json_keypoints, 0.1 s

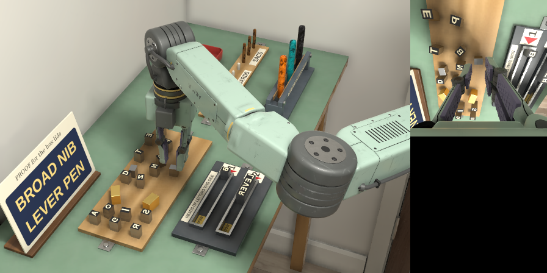R 706 -112 864, 0 0 -100, -93 36 0, 23. Base. Camera 753 870 1685, -9 -78 -62, -99 10 1
{"arm": {"points": [706.1, -112.4, 984.5, 726.7, -119.9, 864.5, 686.1, -104.3, 864.5]}, "base": [0.0, 0.0, 0.000]}

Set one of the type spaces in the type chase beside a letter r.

{"arm": {"points": [707.0, -111.7, 984.6, 727.3, -120.1, 864.6, 686.7, -104.5, 864.6]}}
